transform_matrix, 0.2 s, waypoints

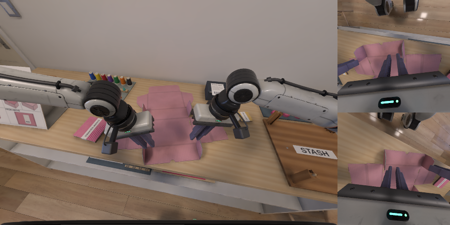R 394 -103 119, 7 23 -97, -9 97 23, 15. L 365 77 111, 9 -23 -97, -8 97 -24, 19. Base. Head 0 49. Camera 148 1 539, 66 0 -75, 0 -100 0
right matrix: -0.993 -0.091 0.075 0.394 -0.072 0.970 0.234 -0.103 -0.094 0.227 -0.969 0.119; gripper: 0.015
left matrix: -0.993 -0.078 0.088 0.365 -0.096 0.968 -0.233 0.077 -0.067 -0.240 -0.968 0.111; gripper: 0.019
base: 0.000 0.000 0.000
head: 0.001 0.851

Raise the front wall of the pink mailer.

right matrix: -0.949 -0.056 0.311 0.411 -0.028 0.995 0.093 -0.126 -0.315 0.079 -0.946 0.131; gripper: 0.044
left matrix: -0.952 -0.087 0.292 0.352 -0.110 0.992 -0.062 0.100 -0.284 -0.091 -0.954 0.112; gripper: 0.048
head: -0.001 0.850
